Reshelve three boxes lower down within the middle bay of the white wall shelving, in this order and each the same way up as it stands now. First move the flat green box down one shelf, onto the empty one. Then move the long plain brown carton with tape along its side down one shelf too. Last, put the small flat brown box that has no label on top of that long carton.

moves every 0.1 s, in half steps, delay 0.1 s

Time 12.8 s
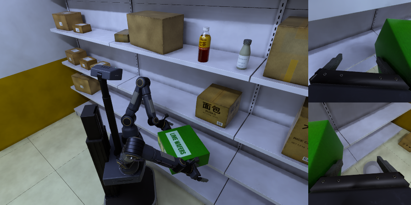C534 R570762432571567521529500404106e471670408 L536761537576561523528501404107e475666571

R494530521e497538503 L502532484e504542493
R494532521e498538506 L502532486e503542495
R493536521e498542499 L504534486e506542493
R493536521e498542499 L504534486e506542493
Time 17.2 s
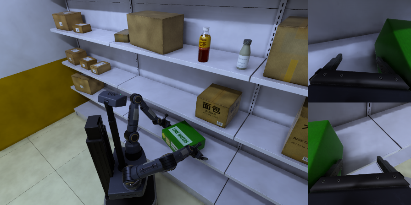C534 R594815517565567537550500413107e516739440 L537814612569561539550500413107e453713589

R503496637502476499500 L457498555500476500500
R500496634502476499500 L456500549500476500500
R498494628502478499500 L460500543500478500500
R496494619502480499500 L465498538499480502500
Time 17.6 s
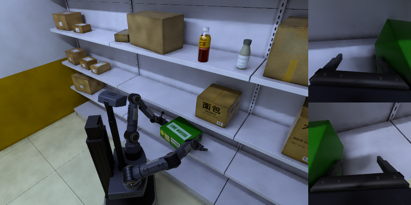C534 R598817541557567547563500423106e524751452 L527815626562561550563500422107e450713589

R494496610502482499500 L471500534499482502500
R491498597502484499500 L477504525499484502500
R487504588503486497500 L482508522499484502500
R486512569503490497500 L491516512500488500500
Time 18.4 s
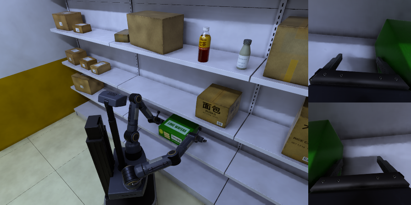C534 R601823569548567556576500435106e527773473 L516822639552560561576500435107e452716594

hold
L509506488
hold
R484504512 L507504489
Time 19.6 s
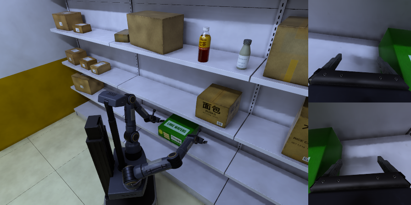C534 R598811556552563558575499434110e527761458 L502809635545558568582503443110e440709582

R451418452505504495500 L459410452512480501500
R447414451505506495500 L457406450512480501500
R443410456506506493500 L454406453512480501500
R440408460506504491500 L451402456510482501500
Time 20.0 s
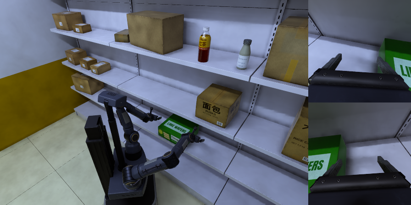C534 R587793546556559558572499431110e519743446 L494790625534551579589508456110e421705566

R441410466508502492500 L447404464508488500500
R441410472508502492500 L441404472509492498500
R443410479509504490500 L436406483509496498500
R443412487509504488500 L432410493506502500500
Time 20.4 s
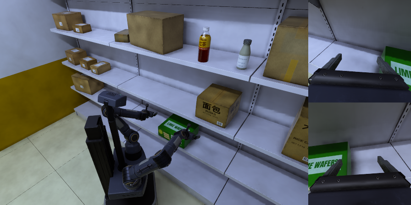C534 R575774539561551560571499429110e506727437 L482770618528545585593511464110e399712548

R444414494509502488500 L428414500504506499500
R445416498509502488500 L426418506502508499500
R446416502512500487500 L422418513502512499500
R449422507512500487500 L423424519501516498500
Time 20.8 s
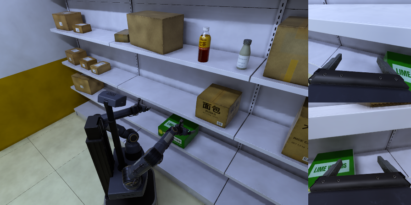C534 R563756537567541562569497428110e492717432 L467752618533543584591510460110e378729538

R449424512512500487500 L419428524501518498500
R451426514512502487500 L420432529501518498500
R453428515512502487500 L420434531501520498500
R454426517512500487500 L421434533501520498500
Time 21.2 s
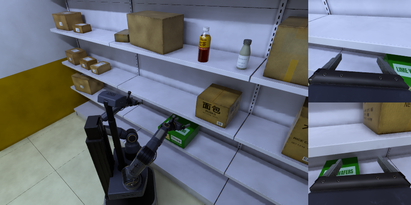C534 R552740540571528565568497427110e481712431 L450737623545542579585508447110e364748544

R454424517512500485500 L423430536501520496500
R455422513512500485500 L426430537502518494500
R453418515515500483500 L425428540504518493500
R455418513517500482500 L429428543506516493500
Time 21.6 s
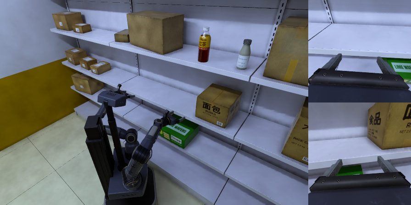C534 R542724543573515567568496427110e475709430 L433723631558540571576505435110e360757555

R455412513518500480500 L434424549506514491500
R458408510520502480500 L439422552509512488500
R459404508522502479500 L446420558513510483500
R461402506524502477500 L453418562514508479500
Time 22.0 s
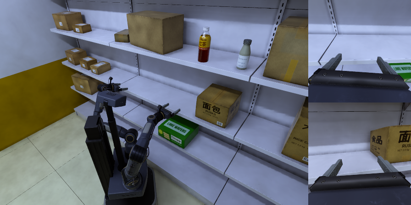C534 R533705546574495567567497426110e471708430 L419707642568531566569504427110e362757567

R462398504525502476500 L460416568516506477500
R464398503525500476500 L463416571519502476500
R471412501522500479500 L472428561516500477500
R478432498519502484500 L478442546513500483500
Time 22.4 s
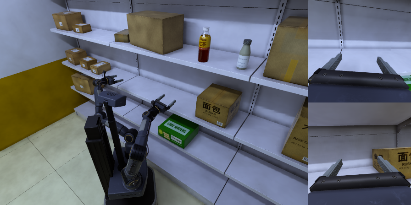C534 R525684547572471563566499425110e471707432 L410690656575512565566501425110e368753581

R486460498511500490500 L487464526507500489500
R497486497505500495500
hold
hold
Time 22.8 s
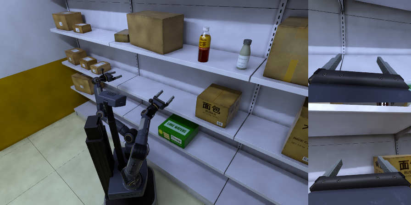C534 R522677547570462561565500424110e472707434 L408684661576505565565500424110e372750586

hold
hold
hold
R503500497
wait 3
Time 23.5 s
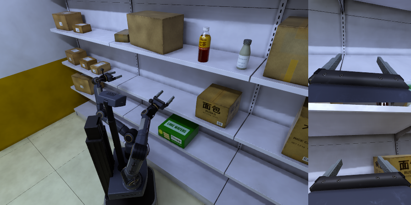C534 R523677547570462561565500424110e472707434 L408684661576505565565500424110e372750586

R501498498 L501496498
R501490498e504492501 L501488498e499490496
R501480498e504480499 L501478498e499480496
R501468496e502468499 L501466496e499468498
R501458498e500460500 L501458498e500460500
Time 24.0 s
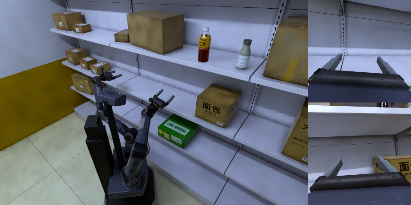C534 R523674547570462561565500424110e473706434 L408681661575505565565500424110e372747585

R501450498e499456502 L501448498e504452501
R501444498e499454502 L501442498e506446502
R501446496e500454500 L501444496e504448501
R501452496e500454500 L501452496e500454500
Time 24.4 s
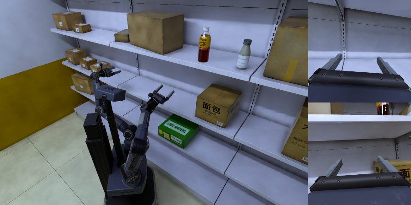C534 R523664547570462561565500424110e473697434 L408671661576505565565500424110e373737586

R501456496e498456499 L501456498e498458499
R501458498e500458500 L501456498e498458499
R501456498e500456500 L501452498e500456500
R502454499e500456500 L501452496e500456500
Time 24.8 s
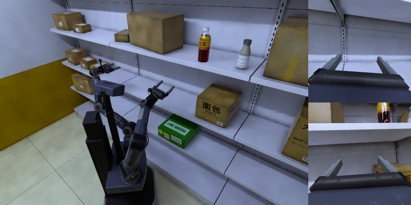C534 R523654547570462561565500424110e473687434 L408661661575505565565500424110e373728586

R501458498e500458500 L501458496e498462499
R501458496e500458500 L501456496e498460499
R501458496e500456500 L501456498e498458499
R501454496e500456500 L501454498e500456500
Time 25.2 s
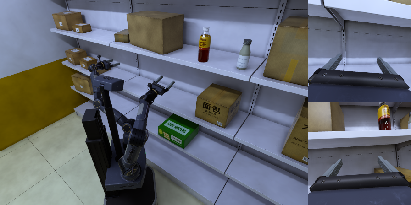C534 R523645547570462561565500424110e473678434 L408652661576505565565500424110e373718586

R501456498e500456500 L501454498e498458499
R501454498e500456500 L501452496e500456500
R501458498e500458500 L501456496e498458499
R501458496e500458500 L501456498e498460499
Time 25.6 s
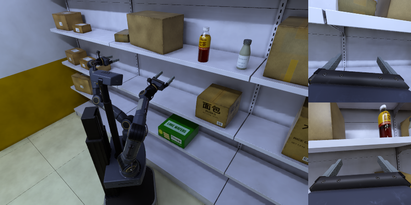C534 R523636547570462561565500424110e473669434 L408643661575505565565500424110e373709586

R501460496e500458500 L501458498e498460499
R501462496e498458499 L501460498e496464499
R501470496e501460498 L501468496e490472497
R501482498e501474498 L501482496e492486498
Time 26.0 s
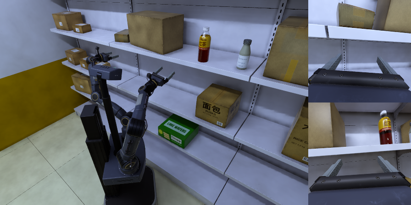C534 R523627547570462561565500424110e472659434 L408634661576505565565500424110e373700586

Le498496499
hold
hold
hold
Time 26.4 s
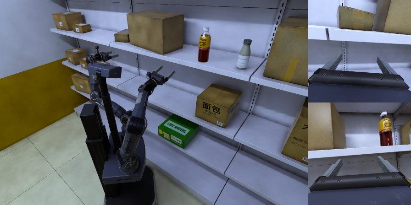C534 R523626547570462561565500424110e473656434 L408633661575505565565500424110e372699586

hold
R501498496 L501496498
R501492496e500494500 L501490498e501492498
R501482496e500482500 L501480498e499482498
R501470496e500470500 L501468496e498472499
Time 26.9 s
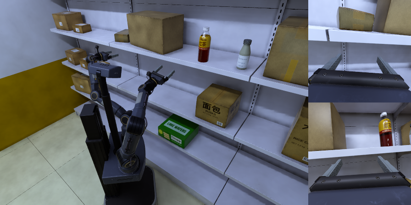C534 R523625547570462561565500424110e473656434 L408632661576505565565500424110e372698586

R501460496e500460500 L501460496e498464499
R501452496e500456500 L501450496e502454501
R501444496e499454502 L501442498e506444502
R501446498e499456502 L501444498e506446502
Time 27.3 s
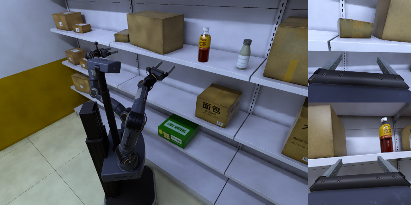C534 R523616547570462561565500424110e473648434 L408623661575505565565500424110e372690586

R501450498e499456502 L501450496e502454501
R501458498e500458500 L501456496e498460499
R501456496e500456500 L501454496e498458499
R501456496e500456500 L501454498e498458499
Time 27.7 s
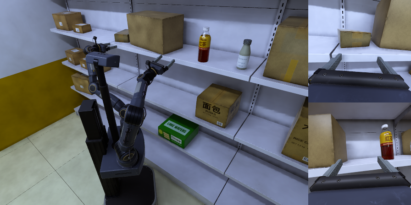C534 R523606547570462561565500424110e473639434 L408613661576505565565500424110e373679586

R501456496e500456500 L501454498e498458499
R501456496e500456500 L501454496e498458499
R501456496e500456500 L501454496e498458499
R501452496e500456500 L501452496e500454500
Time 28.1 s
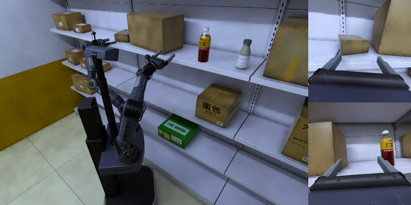C534 R523597547570462561565500424110e473629434 L408603661576505565565500424110e373670586

R501452498e500454500 L501452498e500454500
R501456498e500456500 L501454496e500456500
R501454496e500456500 L501452496e500456500
R501454496e498456499 L501452496e500456500
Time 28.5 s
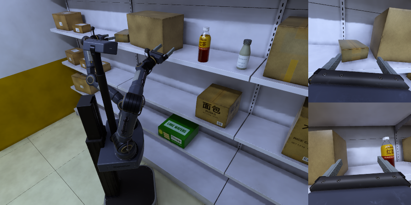C534 R523587547570462561565500424110e473620434 L408594661576505565565500424110e373660586

R501458496e498458499 L501456496e498460499
R501456496e500456500 L501456498e498458499
R501462496e501456498 L501460498e494464498
R501472496e501462498 L501470496e490474497
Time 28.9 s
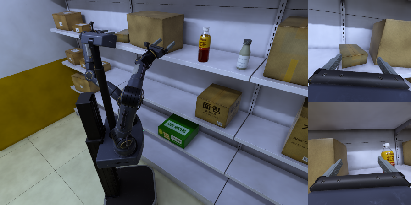C534 R523577547570462561565500424110e472610434 L408584661575505565565500424110e373651586

R501482496e500476500 L501482496e494484498
Le498494499
hold
hold
R517498513 L522494512
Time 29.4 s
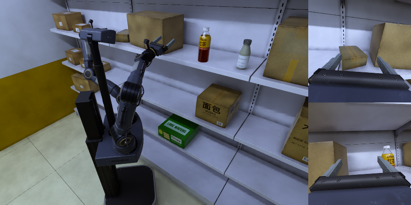C534 R523575547570462561565500424110e473605434 L408582661575505565565500424110e372647586

R534496529 L544492530502500499500
R550496546 L567492551
R556494554 L577490559
R562492557 L583488563502500499500
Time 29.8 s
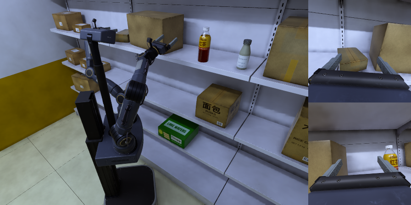C534 R528574553570462561565500424110e479606440 L416581667576504565565500424110e375646590

R560492555 L579488562
R560492555 L579488560
R556494554 L577488559502498499500e553478536
R555494551 L574488558
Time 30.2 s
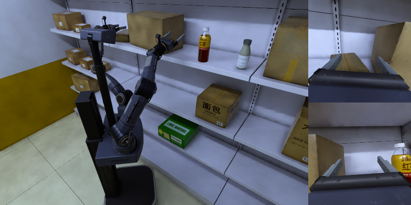C534 R541573566570463561565500424110e489611454 L433579681576503565565500424110e385642600

R551492550 L568490555501500496500
R548492548 L565490550
R544496547 L562492547502498499500
R537498547 L560494538
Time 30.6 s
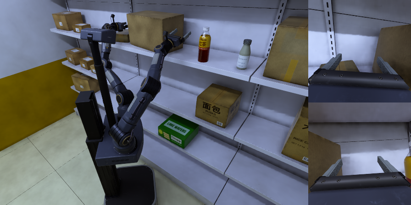C534 R553572577570463561565500424110e495617469 L448577694576501565565500424110e398638608

R528500544 L554498531
R516506543 L549504517501500498500
R503510542 L543508503
R490508537 L532508490
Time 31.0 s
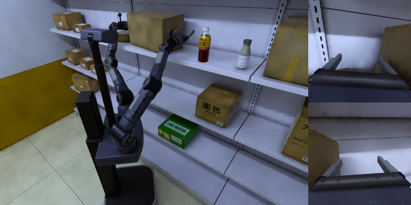C534 R560572588570463561565500424110e495623483 L461577701576500565565500424110e408637613

R482504528 L525504482
R480500520 L519500476
R476498523 L522496471
R476486523 L522484471
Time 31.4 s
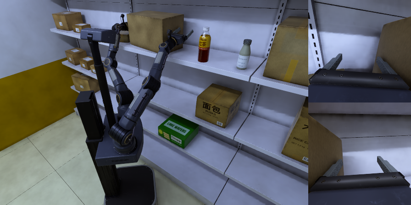C534 R559574594570462561565500424107e494626490 L466579700575500566566499425107e406638613

R475474518 L521468475
R471464515 L519454474
R470464513 L518450472
R468476510 L516462471
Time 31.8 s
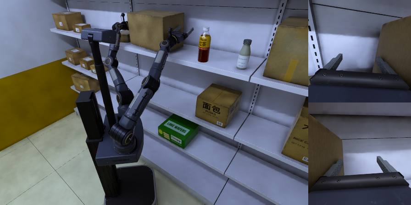C534 R560570595569462562566498425106e492628494 L466577700575501566566500425106e409636613

hold
R470498513
hold
hold
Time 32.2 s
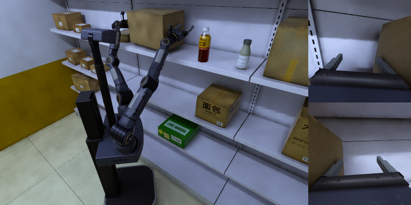C534 R560567595569462562566498425106e490630498 L466574700575501566566500425106e411634612

R463496492 L514480456e483492485
R456496472 L510480437e462494478
R450492446 L506478415500504500500e450498470
R446492428503504505500 L500480397500504500500e439500463
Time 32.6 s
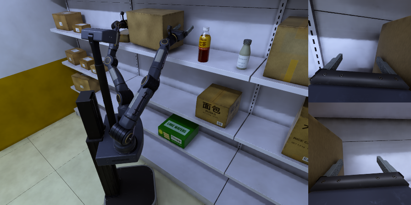C534 R558567592569462561566498425106e492625489 L465574697575500566566500425106e407634610

R442492415 L497482384500504500500e434500454
R440490406503504503500 L495482375501506498500e435500448
R441488402 L496482371e440498445
R440490404503504505500 L495482370498504499500
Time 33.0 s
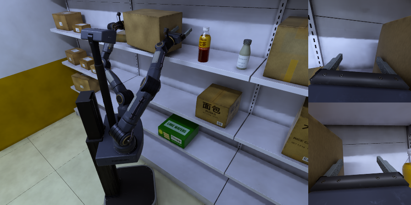C534 R552566572570462560564498424106e493614464 L461573679576500565565501424106e392636602

R440490404501504504500 L494484372498504499500
R438488403501504502500 L492486372498504499500
R438488403503504503500 L490486371498504499500
R436488403 L489488369498504499500
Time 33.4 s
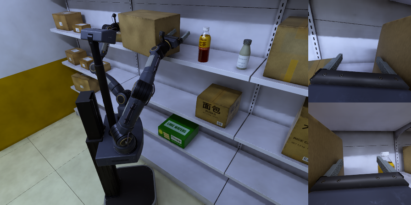C534 R545566549571462559563498422105e483608441 L456571657577500564564501423106e381638592

R436488405 L486488370498504499500
R437490407 L484490372
R435494407504504501500 L484494372
R435502407 L487502375498504499500
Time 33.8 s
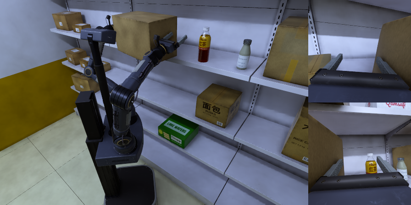C534 R537565525572463559563499422105e460605423 L450571634578500563563501422105e373641582

R440514412502506501500 L497514384498506499500e474512450
R450536415504510501500 L519534395498510501500e473520460
R462560418504512501500 L543554408499512502500
R473574423504516501500 L566568422499516502500
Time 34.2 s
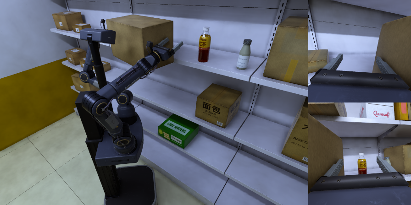C534 R529569503574463556560498420104e433607416 L446575615580499560560500420104e367646574

R480582433503518503500 L577578433498518501500
R486584445501518502500 L583582443498518501500
R488578458501516502500 L579576450498516501500
R491568471501514502500 L572566455498514501500
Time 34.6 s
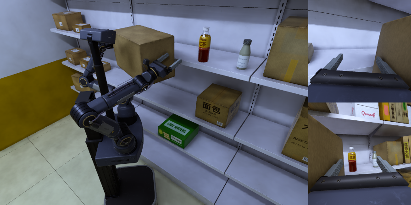C534 R528585486579462547551499414104e423615407 L457591606586499551551501414104e363656576

R491548487501510502500 L555546463498510501500
R489524503 L533522469
hold
hold
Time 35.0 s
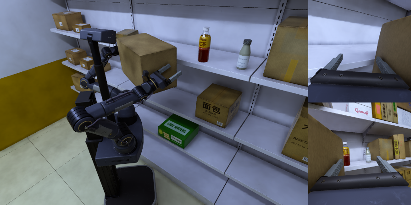C534 R528597478583462541544499410104e419617405 L467602603590499544544501410104e363661578

hold
R489498520
R489504520e495502513 L512500476e500488484
R489514520e495514513 L510512476e500498484
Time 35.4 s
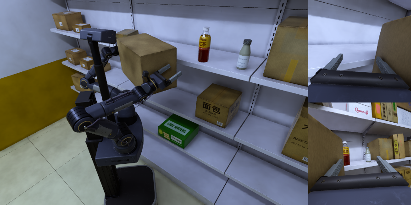C534 R528597478583462541544499410104e419617405 L467602603590499544544500410104e363661578

R489526520e495526513 L510524476e502512486
R489536520e497534512 L510534476e502522486
R489544520e497538512 L510542476e499528487
R489550520e497538510 L510548476e498534485
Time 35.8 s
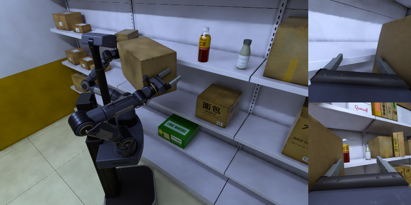C534 R528604478583462541544499410104e419623405 L467610602590499544544500410104e362667578

R489548520e497536512 L510546476e497532487
R489544520e497536512 L510540476e499526487
R489536520e497534512 L510532478e501520488
R489536520e497534512 L510534476e502520486
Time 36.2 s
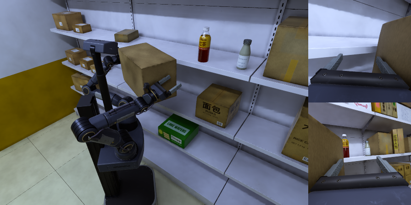C534 R528615478583462541544499410104e419633404 L467620602590499544544500410104e362678578

R489536520e496534514 L510534476e502522486
R489540520e497536512 L510536476e502524486
R489540520e497536512 L510538478e501524488
R489538520e497536512 L510536478e501522488
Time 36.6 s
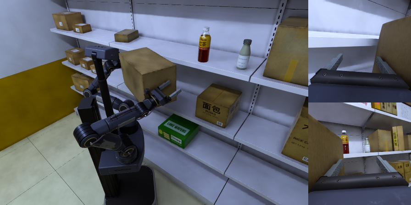C534 R528623478583462541544499410104e419641404 L467629602590499544544500410104e362686578

R489538520e496534514 L510534478e502522486
R489540520e497536512 L510536476e500524485
R489538520e497536512 L510536476e502524486
R489536520e497536512 L510532476e501522488
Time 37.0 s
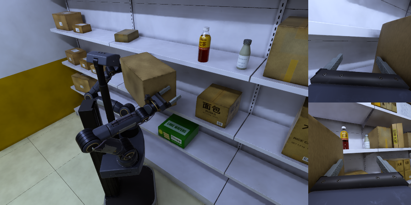C534 R528632478583462541544499410104e419650405 L467638602590499544544500410104e362695578

R489536520e495536513 L510532478e501520488
R489542520e497538512 L510538478e500526485
R488540522e497536512 L510536478e500524485
R489536520e497536512 L510532476e501522488
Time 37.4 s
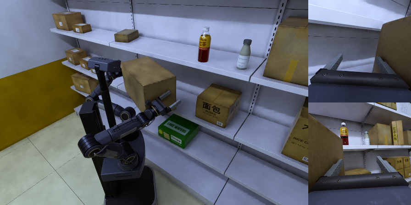C534 R528641478583462541544499410104e419659405 L467647602590499544544500410104e362704578

R489526520e495536513 L510524476e503516488
R489516520e495526513 L510514476e504506486
hold
hold
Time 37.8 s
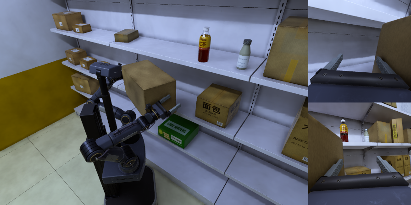C534 R528646478583462541544499410104e419668405 L467652602590499544544500410104e363711578

hold
L508496477
hold
R487502519 L512498476
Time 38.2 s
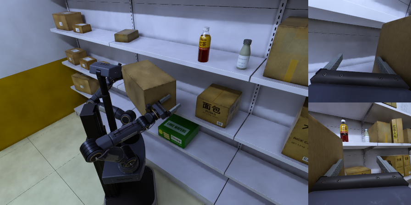C534 R528646478583462542544499410104e419668405 L467652602590499544544500410104e363711578

R489518510502504501500 L527514474499504502500
R491538502502508501500 L544534472499508502500
R497558497501510502500 L563556473498510501500
R502570499501512502500 L574568478498512501500
